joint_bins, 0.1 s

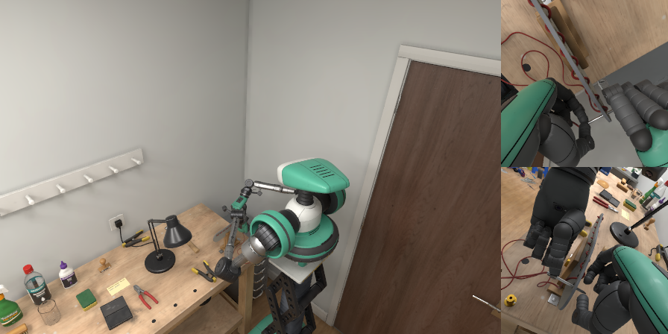R joints 46 28 -50 75 90 -78 -58, 458 -62 143, -17 9 -98, 1 100 9, 6, tips 17 32 107, 18 63 108, 7 43 74, -10 40 66, -21 39 59. L joints 27 24 -51 106 46 -72 153, 407 -71 148, 20 -91 -36, -3 -38 93, 0, tips 18 -39 106, 19 -52 109, 7 -45 63, -11 -43 56, -22 -41 51. Torso joints 456. Base. Camera -566 968 1406, 58 -62 -52, -72 -70 3

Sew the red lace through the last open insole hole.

128 128 128 128 128 128 128 19 128 128 128 128 128 128 128 128 128 128 128 128 128 128 128 129 127 128 126 129 128 127 0 128 128 128 128 128 128 128 128 128 128 128 128 128 128 128 128 128 128 128
